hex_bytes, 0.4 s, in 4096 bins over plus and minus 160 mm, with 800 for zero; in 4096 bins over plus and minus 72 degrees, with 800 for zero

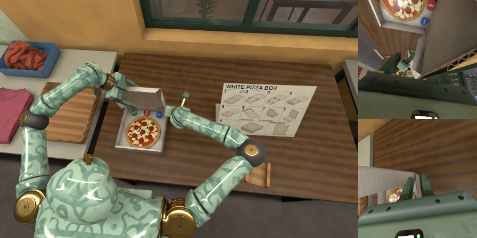R -49 840 461, -19 75 63, 97 26 -2, 22. L -220 719 459, 62 79 2, 10 -10 99, 84. Base. Camera 997, -3 90 43, 100 3 0

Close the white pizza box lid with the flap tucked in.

A2D86CA0085B6BC855D328274CD8B68008008003D2800800800
